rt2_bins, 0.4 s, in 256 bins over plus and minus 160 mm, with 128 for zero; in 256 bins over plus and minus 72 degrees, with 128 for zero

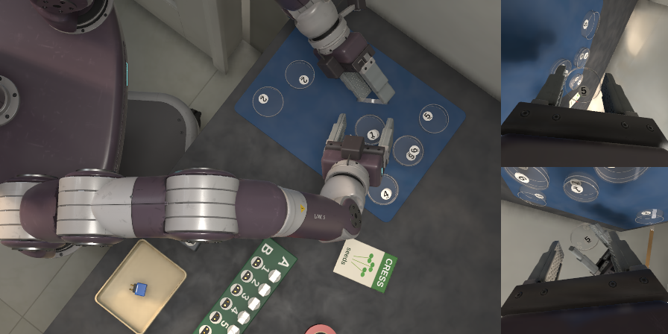R 571 4 104, 26 78 -57, -95 10 -30, 72. L 587 70 82, 65 -56 -52, 48 -23 85, 58. Base. Camera 387 -253 1326, -1 14 -99, 100 6 0

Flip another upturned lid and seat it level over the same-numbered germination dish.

0 135 148 114 127 128 128 61 128 128 128 128 128 128 107 128 128 128
